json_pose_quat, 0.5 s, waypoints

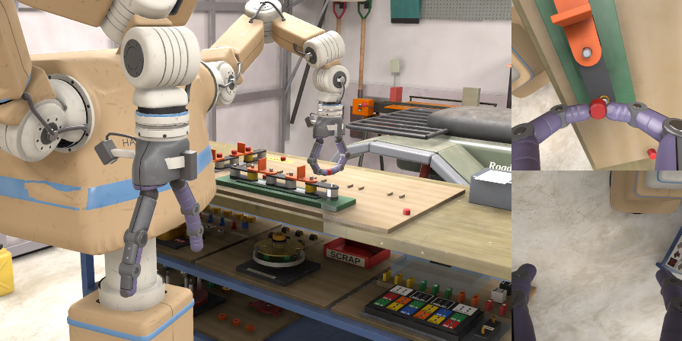R 309 -354 188, 0 0 -100, 0 100 0, 126, tips 0 -74 146, 0 74 147. L 235 497 88, 1 0 -100, 50 87 0, 12, tips 0 16 130, 0 -13 130. Base. Camera 692 -953 469, -40 89 -24, 91 41 1
{"right": {"position": [0.309, -0.354, 0.188], "rotation": [0.001, 0.000, -1.000, 0.000], "gripper": 0.126, "thumb": [0.000, -0.074, 0.146], "index": [0.000, 0.074, 0.147]}, "left": {"position": [0.235, 0.497, 0.088], "rotation": [0.006, 0.259, 0.966, -0.001], "gripper": 0.012, "thumb": [0.000, 0.016, 0.130], "index": [0.000, -0.013, 0.130]}, "base": [0.000, 0.000, 0.000]}

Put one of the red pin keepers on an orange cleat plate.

{"right": {"rotation": [0.000, 0.000, -1.000, 0.000]}, "left": {"position": [0.186, 0.514, 0.082], "rotation": [0.000, 0.259, 0.966, 0.001], "gripper": 0.000, "thumb": [0.000, 0.011, 0.128], "index": [0.000, -0.005, 0.127]}}
